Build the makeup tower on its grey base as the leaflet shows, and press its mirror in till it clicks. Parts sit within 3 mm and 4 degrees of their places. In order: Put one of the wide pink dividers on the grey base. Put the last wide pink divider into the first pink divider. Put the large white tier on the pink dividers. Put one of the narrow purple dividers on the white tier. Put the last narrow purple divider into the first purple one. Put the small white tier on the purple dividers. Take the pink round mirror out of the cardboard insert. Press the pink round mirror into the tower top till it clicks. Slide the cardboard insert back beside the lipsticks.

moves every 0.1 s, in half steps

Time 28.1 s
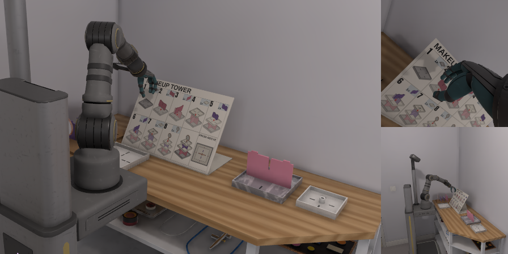C521 R463625666508599513558485580032t513517605i518562605m503562605e441556564

R391548546498502502500
R391550546
R392554544
R390556542500500500500
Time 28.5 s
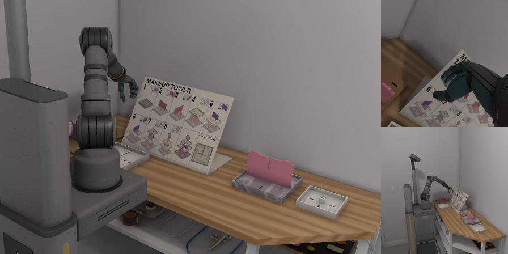C521 R443634675508599511558486580032t513517605i518562605m503562605e434562574

R392556541498500500500
R397554539
R406552535
R424544526500500502500
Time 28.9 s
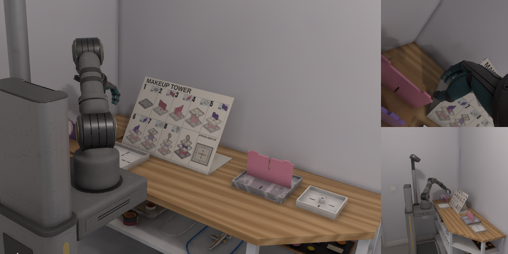C521 R424644682508599510559487580032t513517605i518562605m503562605e426572584

R446534518
R471520511
hold
hold
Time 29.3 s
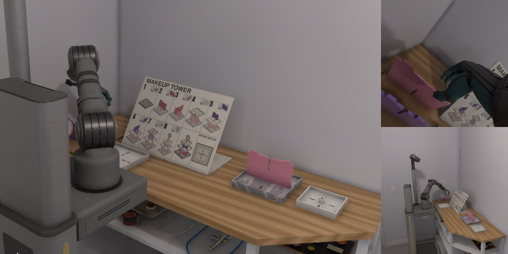C521 R416649685507599510559488580032t513517605i518562605m503562605e422578587

hold
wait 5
R504498499
hold
hold
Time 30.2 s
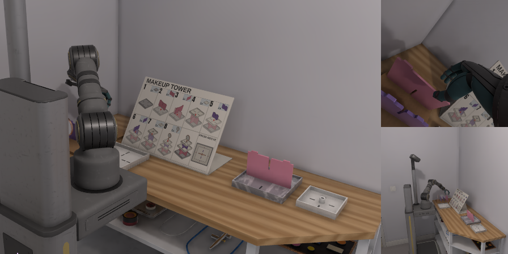C521 R416649684507599510559488580032t513517605i518562605m503562605e422578587

hold
R502518498t500503500i500498500m500498500
R502536498t500506500i500496500m500496500
R502552498i500496500m500496500
